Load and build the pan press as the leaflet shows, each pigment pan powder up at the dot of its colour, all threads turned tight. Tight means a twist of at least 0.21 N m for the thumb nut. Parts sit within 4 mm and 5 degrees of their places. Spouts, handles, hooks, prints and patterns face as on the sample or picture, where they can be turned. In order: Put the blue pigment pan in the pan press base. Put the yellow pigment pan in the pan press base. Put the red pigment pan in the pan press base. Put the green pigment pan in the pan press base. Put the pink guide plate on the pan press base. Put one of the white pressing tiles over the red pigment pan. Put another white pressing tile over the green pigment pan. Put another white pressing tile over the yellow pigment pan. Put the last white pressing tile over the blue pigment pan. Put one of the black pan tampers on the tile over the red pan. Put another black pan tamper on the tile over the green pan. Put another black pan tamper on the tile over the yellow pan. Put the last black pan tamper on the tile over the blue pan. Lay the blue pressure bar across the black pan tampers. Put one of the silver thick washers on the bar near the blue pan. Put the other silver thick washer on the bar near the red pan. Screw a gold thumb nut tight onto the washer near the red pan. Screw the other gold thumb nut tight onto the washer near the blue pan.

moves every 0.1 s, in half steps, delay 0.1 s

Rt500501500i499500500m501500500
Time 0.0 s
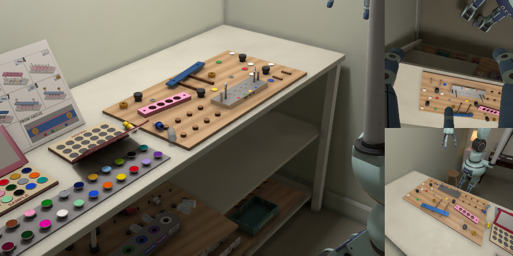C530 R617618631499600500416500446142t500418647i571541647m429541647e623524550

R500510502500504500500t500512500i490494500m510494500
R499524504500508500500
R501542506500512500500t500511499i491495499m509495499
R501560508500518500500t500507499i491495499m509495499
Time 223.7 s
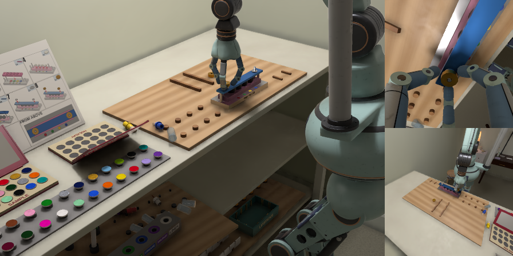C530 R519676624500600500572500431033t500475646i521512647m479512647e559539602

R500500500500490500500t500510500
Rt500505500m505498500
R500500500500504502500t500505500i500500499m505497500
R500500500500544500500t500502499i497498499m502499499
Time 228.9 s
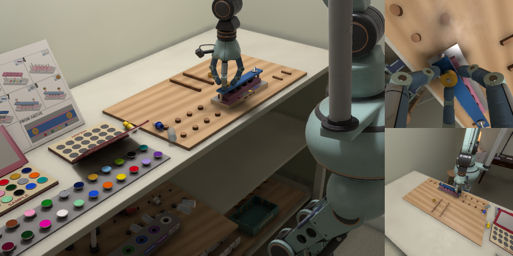C530 R519677624499600500499500600033t500476647i522512647m479512647e559539602

R500500500500402500500
R500500500500402500500
R500500500500402500500
R500500500500402500500
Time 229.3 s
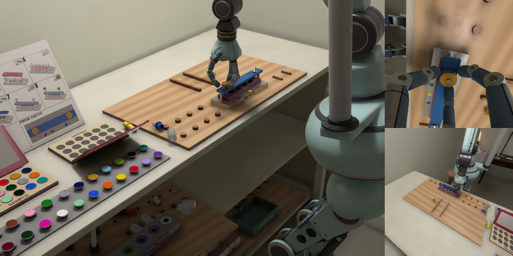C530 R519677624499600500438499579033t500476647i522512647m479512647e559539602

R500500502500408500500
R500500502500442500500
R500500500
hold
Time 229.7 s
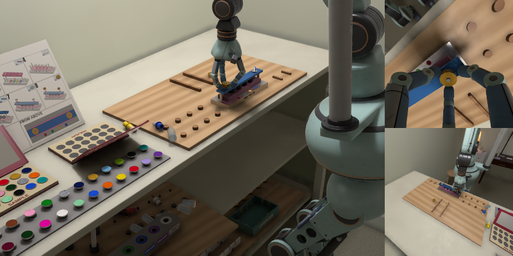C530 R519677624499600500404499528033t500476647i522512647m479512647e559539602

hold
R500500500500494498500t500506500i495497500m505497500
R500500500500490498500
R500500500500492500500i495497500
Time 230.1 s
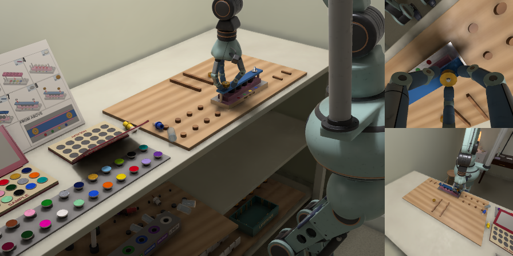C530 R519677624499600500404499526032t500477647i521512647m479512647e559539602

R500500500500504500500t500501500i494497500m505497500
R500500500500544500500t500503498i496498498m503498498
R500500500500586500500t500507497i492496496m507496496
R502500500500604500500t500510496i489494494m510493494
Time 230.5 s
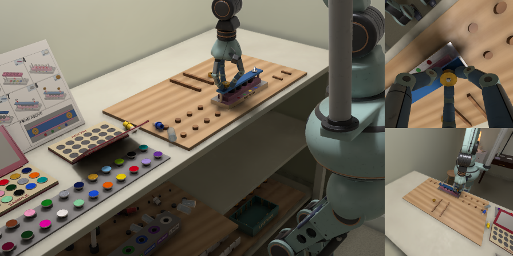C530 R519677624500600500410500544023t500480647i517509648m483511647e559539602

R500500500500606500500t500510496i489494494m511492494
R500500500500610500500m509491495
R500500500500610500500i488495494
R500500500500610500500
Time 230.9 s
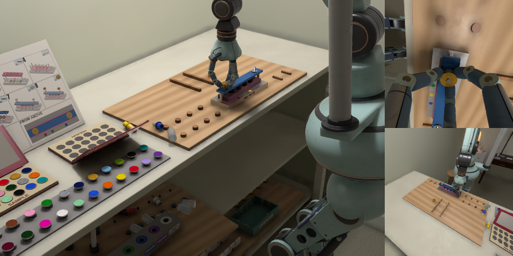C530 R519677624500600500469500595022t500481647i517508647m485511646e559539603

R500500500502610500500m508489494
R498500500502610500500
R498500500500608500500i486498494m506488495
R498500502500610500500
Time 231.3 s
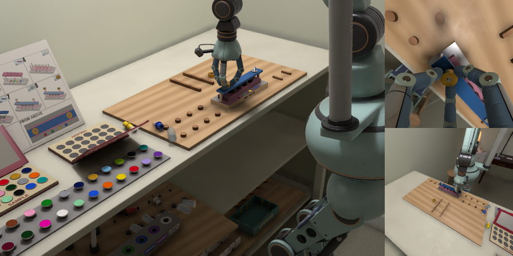C530 R519677624500600500547500588022t500481646i518505646m485511646e558539602

R500500500500610500500i486503495m507487495
R502498498502610500500i486506496m505484495
R502498498502602500500
R502500498500564500500
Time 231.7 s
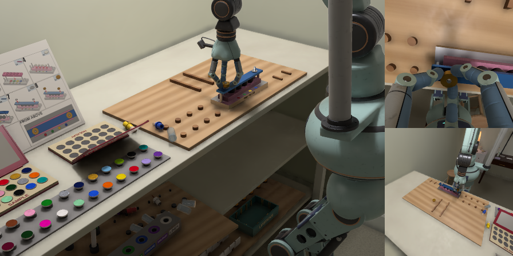C530 R518677624500600500596500527021t500482646i518502646m487515646e558539602

R502500500500524500500
R502498498500506500500
hold
Rt500507497i492502497m506490496
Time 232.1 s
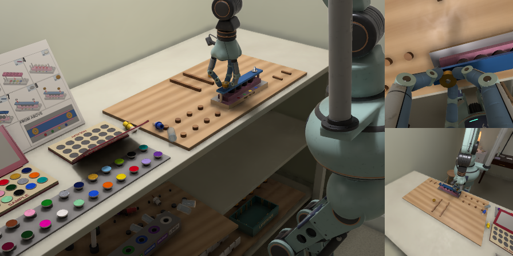C530 R519677624500600500600500509021t500481647i515507646m487515646e559539603

R501500496500496500500t500503499i497500499m501496499
R501500496500490500500t500499500i501500500m499500500
R501500496500480500500t500497500i503501500m496501500
R500500498500464500500t500495500i503502500m495502500
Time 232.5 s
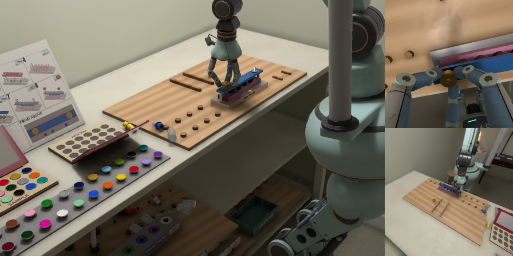C530 R519677624499600500599500513024t500479647i517507646m487517646e559539602

R500500498500432500500
R500500500500404500500t500498500i502501500m498501500
R500500500500390500500
R500500500500390500500
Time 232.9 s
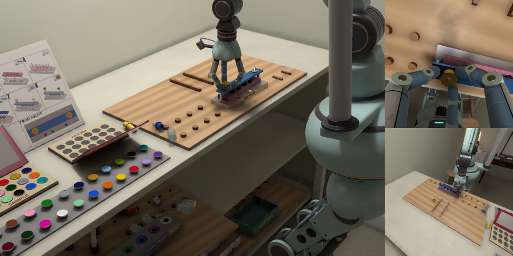C530 R519677624499600500570500572031t500475647i520509646m483518646e559539602

R500500500500390500500i501501500m498497501
R500500500500390500500i501502500m497496501
R500500500500388498500m497496500
R500500500500390498500i501502500m498497500
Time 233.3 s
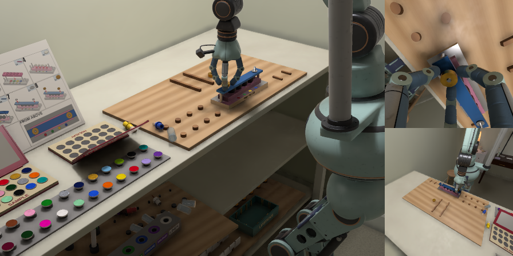C530 R519677624499600501494499600032t500475647i521511646m481514647e559539602

R498500500498390500500m498498500
R500500500498390500500
R500500500500390500500
R500500500500388500500
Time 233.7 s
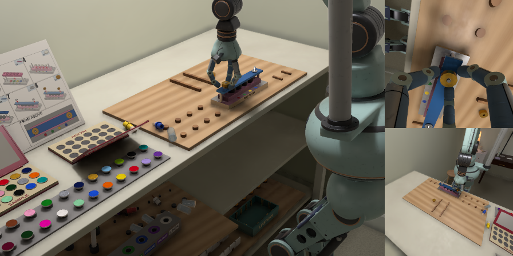C530 R519677624500600500431500572033t500475647i522512646m479512647e559539602

R500500500500390500500
R500500502500396500500
R500500500500436500500
R500500500500476500500
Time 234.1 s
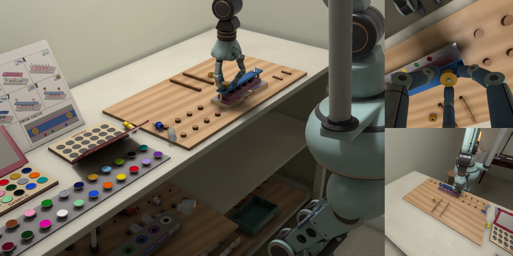C530 R519677624499600500400499501033t500475647i522512646m479512647e559539602

hold
hold
R500500500500496500500t500506500i495498500m505497500
R500500500500490500500i491495500m509495500
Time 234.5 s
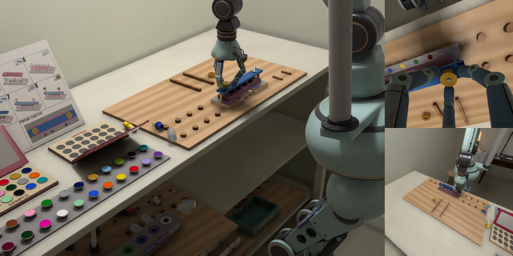C530 R519677624499600500400499498032t500476647i521512646m479512647e559539602

R500500500500492500500t500506500m504497500
Rt500501500i496498500m505497500
R500500500t500510495i490495494m510494494
Rt500519491i480489487m521488487
Rt500525485i472484479m529484478
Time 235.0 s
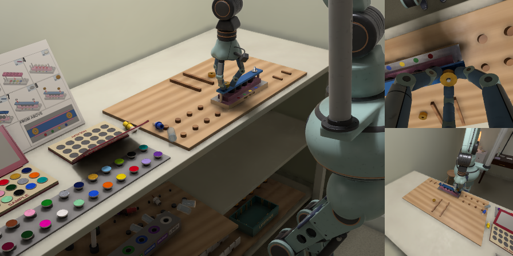C530 R519677624499600500400499494022t500480647i516509647m484509647e559539602

R500498500500506500500t500524487i473484481m528484480
R500498500500530500500
R498498500500558500500
R498500500500572500500t500522488i472487481m527482480
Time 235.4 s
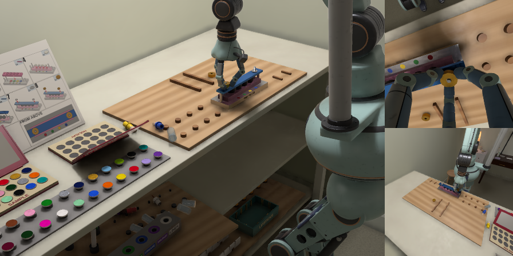C530 R519677624499600500400499510020t500482646i517507646m486511646e559539602

R498500498500574500500
R498500498500570500500i469493482m523478481
R498500500500562500500i468496482m520475481
R496500499500548500500i468499482m518472481
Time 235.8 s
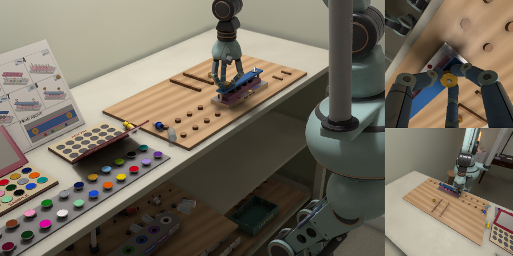C530 R519677624500600500415500553020t500482646i519501645m490515645e558539602

R496500499500536500500i467501482m516470481
R500498502500520500500i469503484m516468481
R502498502t501522487i471503485m516467480
Rt501523487i472503486m515466480
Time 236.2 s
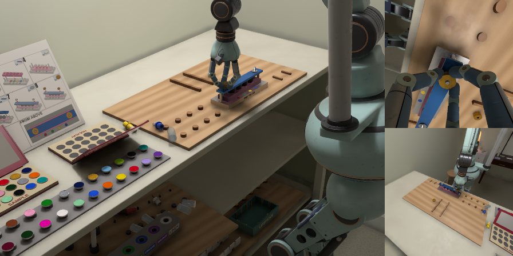C530 R518677623500600500433500574018t500482646i515501644m491516645e558540602

hold
Rt501523487i472504486m515465479
Rt501522487m514464479
Rt501517491i479500490m513471485
Rt500506497i493500497m506491496
Rt500499500i502499500m500501500
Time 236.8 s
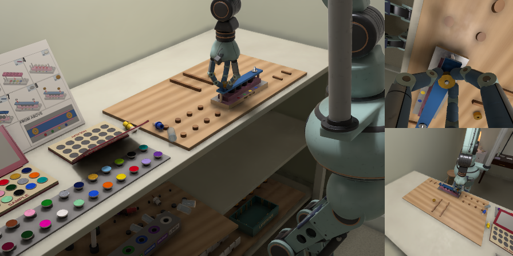C530 R518677623500600500432500574019t500481646i514503644m490515645e558540602

Rt500498500i503501500m498502500
Rt500496500i504502500m495502500
Rt500492500i507508501m489502501
Ri509510502m486500501
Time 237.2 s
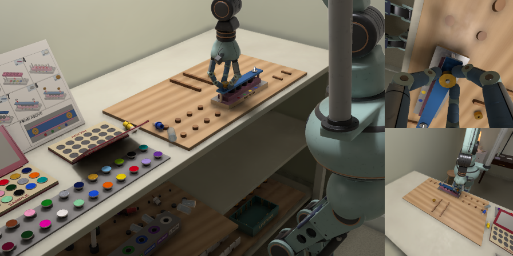C530 R518677624500600500433500574028t500476646i519505645m486518646e558539602

Rt500496500i506508502m490497501
Ri502504501m495496500
Rm499497500
hold
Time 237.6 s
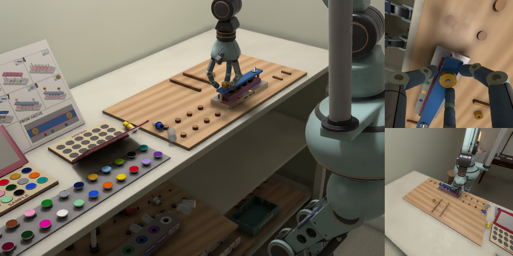C530 R518677624500600500433500574040t500472646i524513646m476515646e558539602

Ri500501500m500499500
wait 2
R500500500500468500500
R500500500500438500500
R500500500500428500500
R500500500500426500500
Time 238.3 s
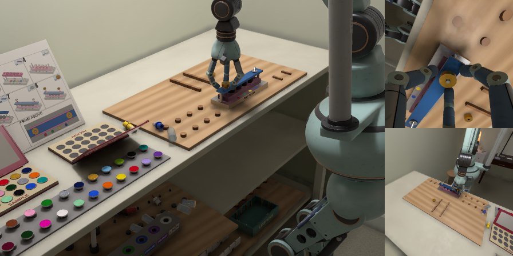C530 R518677623500600500418500557040t500472646i524514646m476514646e558539602

R500500500500424500500
R500500500500430500500
R500500500500456500500
R500500500500484500500
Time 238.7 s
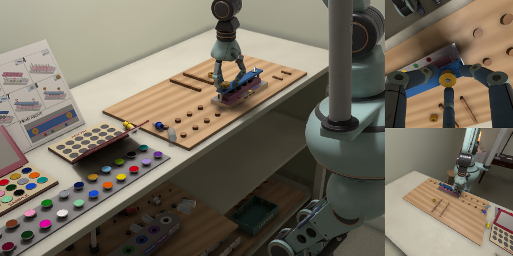C530 R518677623500600500400500502040t500472646i524514646m476514646e558539602

hold
hold
R502498500500496500500t500506500i495497500m505497500
R502498502500490500500t500512500i490494500m510494500
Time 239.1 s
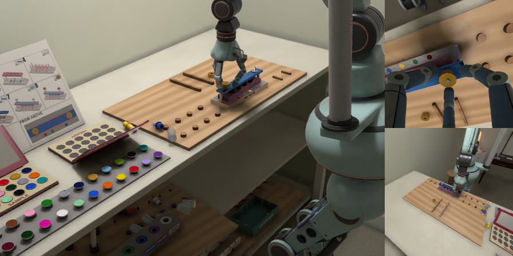C530 R518677623500600500400500498040t500472646i524514646m476514646e558539602

R502498502500492500500t500512500m510494500
Rt500503500i498499500m502499500
Rt500505497i493496496m507496496
Rt500513492i483490489m517490489
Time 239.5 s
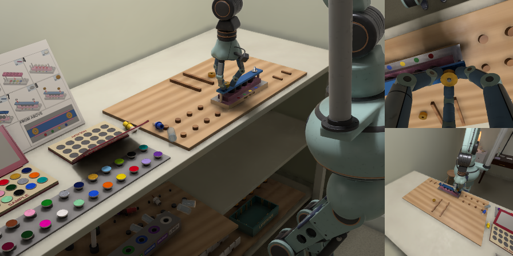C530 R519677624500600500400500494025t500480647i518511647m483510647e559539602

Rt500515491i481489488m518489488
R500498500500504500500t500517492i480489489m519489489
R500498500500520500500t500516493i481489490
R500498498500538500500
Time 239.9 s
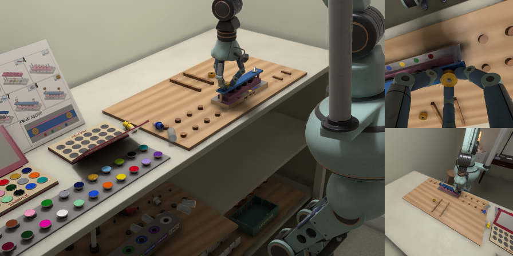C530 R519677624500600500400500497021t500481646i516509645m484509645e559539602

R498498498500548500500
R498500498500550500500t500516492i478491488m519486488
R498500498500546500500t500518491i475492486m520483486
R498500498500540500500t500521489i472493484m522480484
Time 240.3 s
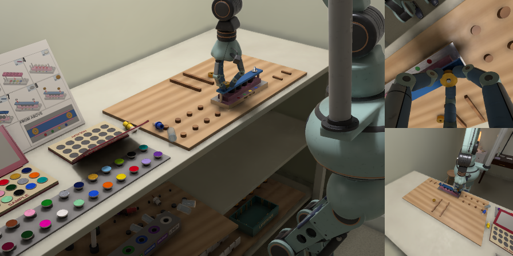C530 R519677624500600500404500526020t500482646i518505645m486512645e558539602

R498500498500532502500t500522488i470494482m522478482
R498500500500522502500i470496483m521476482
R498500500500512500500i470497483m520474482
R498500500500506500500i469499483m519473482
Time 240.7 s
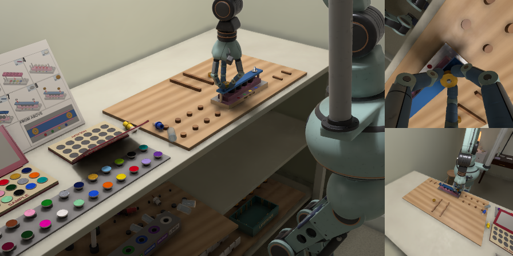C530 R519677623499600500413499549020t500482646i518502645m488514645e558539602

hold
Ri468500483m518472482
Ri468501483m518471482
Rt501521488m517470481
Rt501516492i474498487m516477486
Rt500506498i492499497m506493497
Rt500499500i501500500m499501500
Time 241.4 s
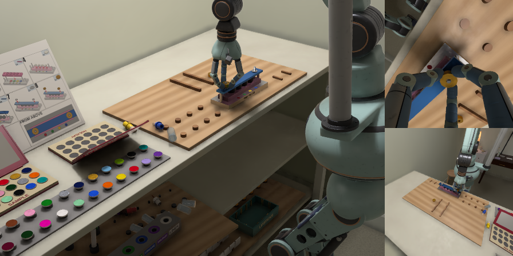C530 R519677623499600500413499549020t500482646i518503645m488514645e559539602

Rt500497500i503502500m497502500
Rt500495500i504503500m495502500
Rt500493500i506508501m491501501
Rt500493500i504508501m491499501
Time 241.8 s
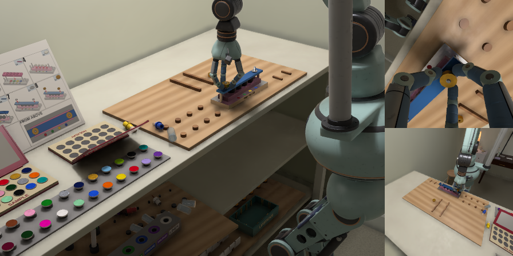C530 R519677623499600500413499550027t500478646i521504645m486516645e558539602

Rt500496500i502507501m493498501
Ri500504500
Ri500503500
Rm499499500
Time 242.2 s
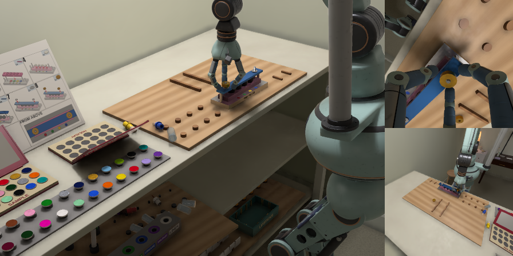C530 R519677623499600500414499550039t500472646i524513646m477515646e558539602

hold
hold
R500482502500496500500t500502499i498499499m503498499
R498466510500492500500t500506498i493496497m508496497
R496464538500486500500t500502499i497499499m503498499
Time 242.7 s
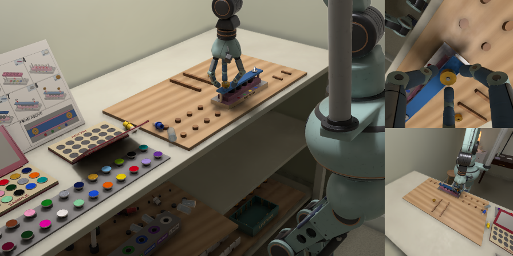C530 R518673624499600500412499548035t500474645i522513645m479512646e561538601

R491476567500476500500t500505499i493496498m506496498
R486490591500470500500t500497502i503502502m496502502
R484502603500468498500
R483510607500466498500m495503502
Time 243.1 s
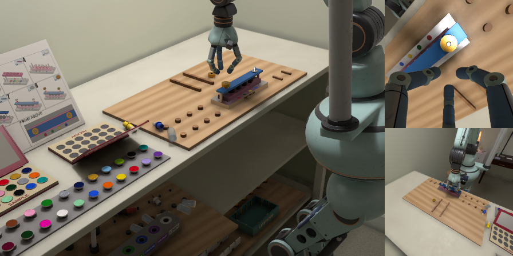C530 R516670639499600500405499532030t500476646i520511645m481511645e561539605

R483516605500466500500
R484522603502466500500
R486526601502466500500
R488528589502468500500
